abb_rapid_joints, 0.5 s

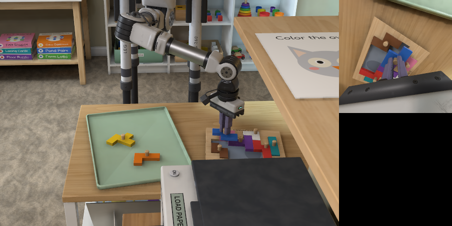R joints 18 103 -102 92 -77 77 119, 736 247 76, 0 1 -100, -75 -66 -1, 12. Torso joints 573. Base. Camera 2071 99 903, -87 -2 -50, -3 100 1
MoveAbsJ [18.1,103.3,-102.3,91.6,-76.8,77.3,119.0], vmax, fine, tool0;
g_MoveTo 11.7;
Set_torso [572.8];
Set_base [0.0,0.0,0.0];

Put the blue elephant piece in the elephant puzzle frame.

MoveAbsJ [18.1,103.1,-102.5,91.7,-77.1,76.9,119.6], vmax, fine, tool0;
g_MoveTo 0.0;
Set_base [-0.2,0.1,0.0];
